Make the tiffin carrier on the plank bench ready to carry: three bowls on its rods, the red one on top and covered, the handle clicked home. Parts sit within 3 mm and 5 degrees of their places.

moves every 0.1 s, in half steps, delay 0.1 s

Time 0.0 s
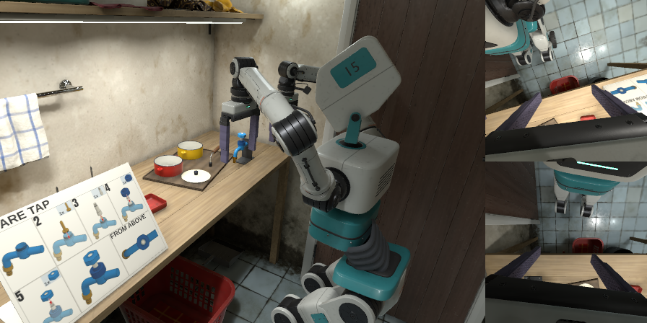C524 R545618575500600500439500421128e610565609 L502607496500600500439500421128e532564431

hold
L500498500
L500496500
R500502500e500494504 L500492500e500490500
Re500488506 L500486500e499484498
Re500484506 L500482500e499480498
Re500484506 L500480500e500480500
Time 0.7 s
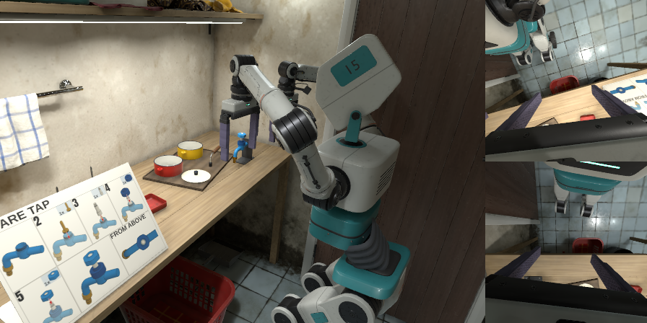C524 R545619575500600500439500421128e610563610 L502605496500600500439500421128e532561432

Re499482507 L500476500e500476500
Re499478509 L500472500e500470500
Re499474509 L500468500e500466500
Re497474510 L500466500e500464500
Re496472510 L500464500e500462500
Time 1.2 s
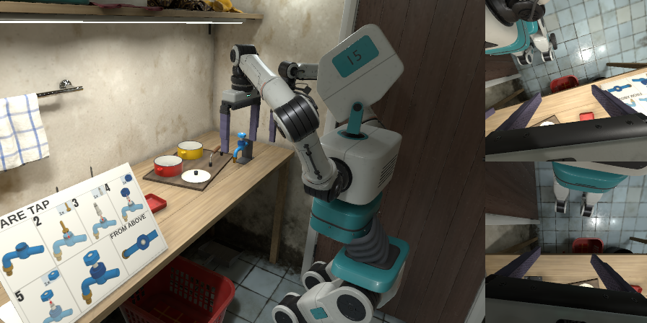C524 R545619575500600500439500421128e610557612 L502597496500600500439500421128e532553432

Re496470510 L500460500e500460500
Re496470510 L500458500e500460500
Re495470509 L500458500e500460500
Re495470509 L500458500e500460500
Re495470509 L500456500e501458502
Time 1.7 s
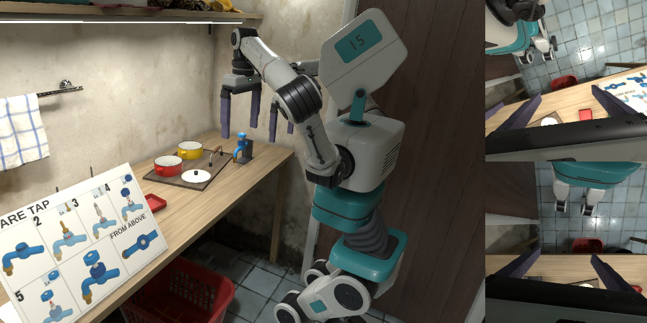C524 R545619575500600500439500421128e608549615 L502586496500600500439500421128e532542432

Re493472509 L500456500e501458502
Re492472507 L500456500e501458502
Re494470507 L500458500e500460500
Re491470506 L500460500e500460500
Re491472506 L500462500e500460500
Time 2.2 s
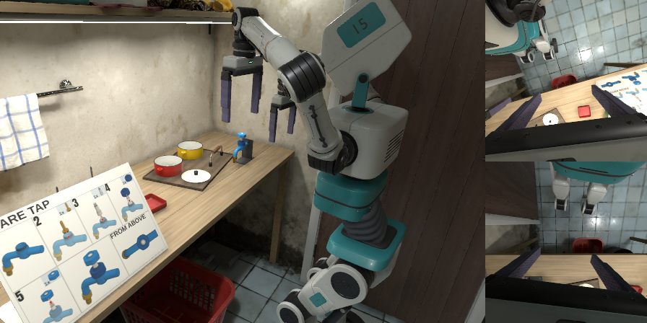C524 R545619575500600500439500421128e606541617 L502573496500600500439500421128e533530432

Re491472506 L500462500e500460500
Re491472506 L500464500e499462498
Re491472504 L500468500e499464496
Re493476503 L500474500e499468498
R500498500e493482503 L500476500e500474500
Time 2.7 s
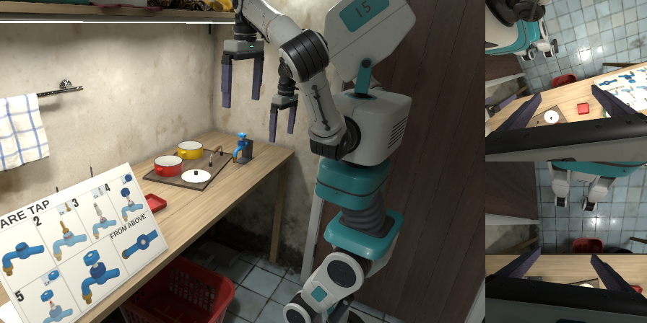C524 R545619575500600500439500421128e604534618 L502564496500600500439500421128e532522432

Re494486502 L500480500e500480500
L500482500e500484500
L500488500e500488500
L500492500
L500496500
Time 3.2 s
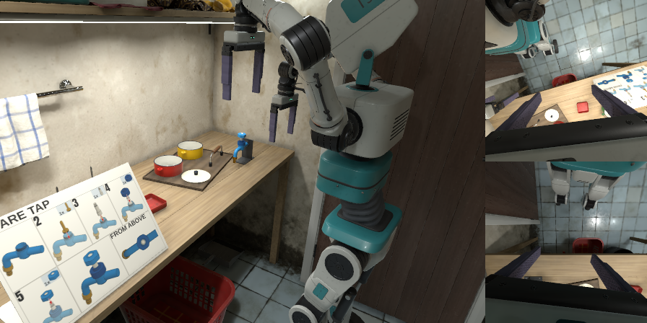C524 R545619575500600500439500421128e603530618 L502559496500600500439500421128e532516431

hold
hold
hold
B500500504
B500500510
B500500518
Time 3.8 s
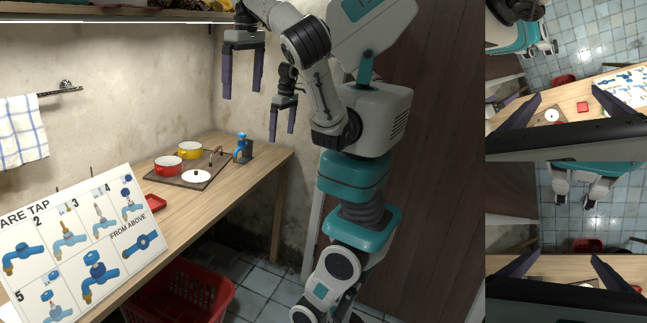C524 R544619575500600500440500420128e601531618 L502559495500600500440500420128e534516430

B500500527
L499500498 B500500535
B500500542
R499500498 B500500548
B500500554
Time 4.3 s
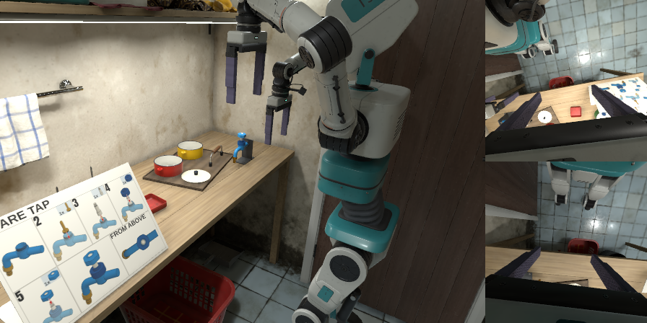C524 R537619566500600500450500413128e586531616 L505559481500600500450500413128e546516420

B500500560
L502500498 B500500566
B500500570
B500500574
B500500577
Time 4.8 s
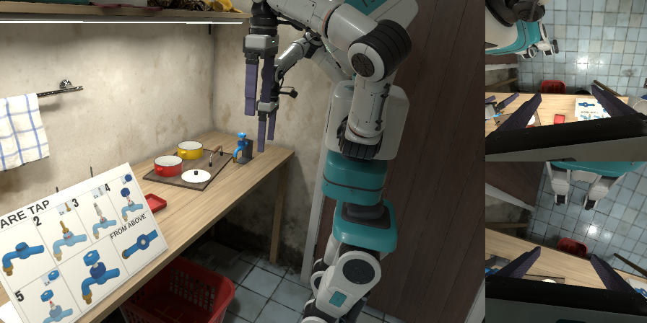C524 R525619545500600500473500404128e560531606 L516559456500600500473500404128e571516406

B500500579
R498498498 B500500580
B500500581
R500500500 B500500581
B500500581
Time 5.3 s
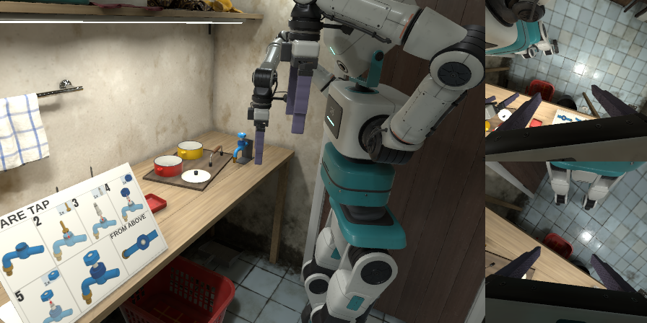C524 R518618517500600500504500400128e533531585 L537559429500600500504500400128e605516399

B500500579
B500500576
B500500573
B500500569
B500500564
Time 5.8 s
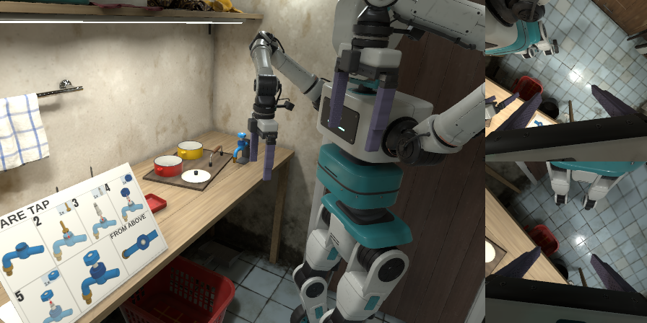C524 R520618490500600500533500406128e515531560 L564559411500600500533500406128e637516401

B500500559
B500500553
B500500547
B500500540
R500500503 L499498501 B500500532
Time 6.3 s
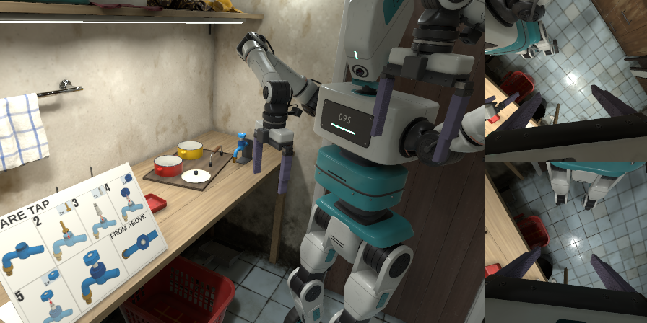C524 R527618472500600500552500414128e507531540 L585559403500600500552500414128e658516409

B500500524
L498500501 B500500517
L497500500 B500500509
B503500502
B512500496
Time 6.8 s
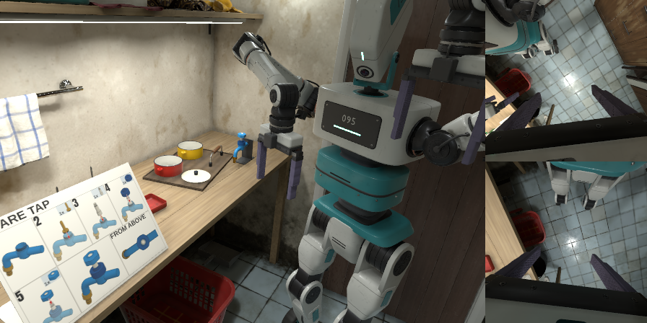C524 R529618466500600500557500418128e505531534 L592559402500600500558500418128e662516411

B524500491
B536500487
B547499484
B555499481
B560499479
